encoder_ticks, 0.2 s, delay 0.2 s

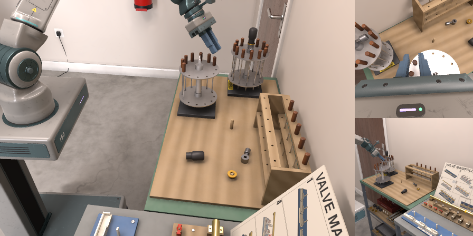R joints -64 42 -44 91 -13 37 72, 641 242 243, 56 -33 -76, -50 -87 0, 19. Torso joints 541. Camera 553 -733 691, -4 79 -61, 100 5 0
1322,2524,1546,3081,1903,2469,2866,19,541

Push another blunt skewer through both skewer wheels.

1432,2494,1586,3041,1909,2451,2748,30,541
